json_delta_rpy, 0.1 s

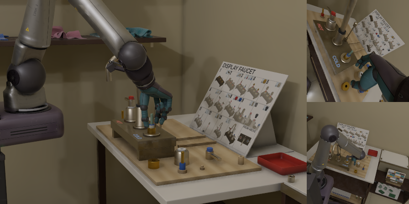R 357 -249 144, 0 0 -100, 94 34 0, 47, tips 15 16 124, 23 78 125, 6 78 125, -10 40 66, -21 39 60. Base. Camera -380 -1370 479, 54 82 -20, 84 -55 0

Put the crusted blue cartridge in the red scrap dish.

{"arm": {"position": {"x": 10.9, "y": 18.8, "z": 5.9}}}
